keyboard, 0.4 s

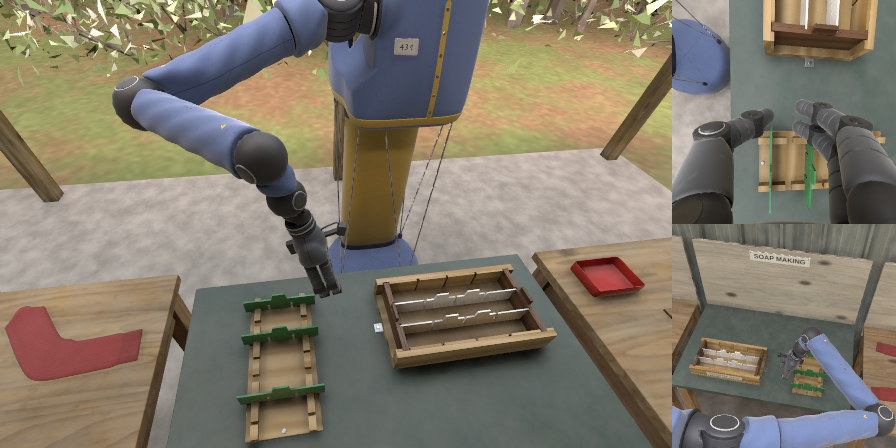R -3 644 449, 32 95 -4, 11 -8 -99, 25, tips 0 -25 176, 15 23 178, -15 23 177. Base. Camera 1605, 1 71 70, 100 -2 0

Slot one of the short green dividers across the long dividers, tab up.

> a85 f4 k1 q1 j11
